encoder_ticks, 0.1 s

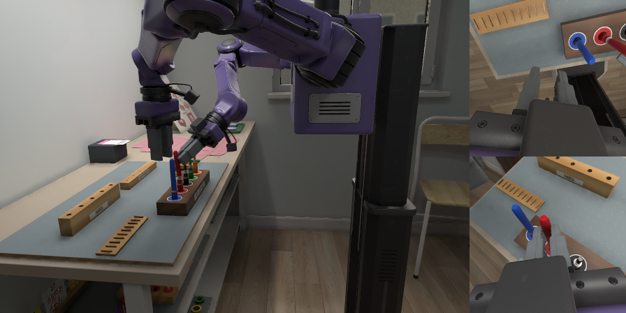R joints 98 29 57 130 -153 -58 113, 421 51 938, 59 57 -58, 70 -72 0, 11. L joints 119 51 59 120 -52 -89 66, 430 179 985, 0 0 -100, -39 -92 0, 24. Torso joints 777. Base. Camera 158 915 1183, 13 -96 -26, -99 -13 -3
3164,2374,2700,3527,307,1383,3330,11,3398,2624,2722,3413,1455,1035,2801,24,777,0,0,2048

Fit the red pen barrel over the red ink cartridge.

3157,2373,2698,3523,298,1383,3332,0,3398,2624,2722,3412,1456,1035,2801,24,777,0,0,2048
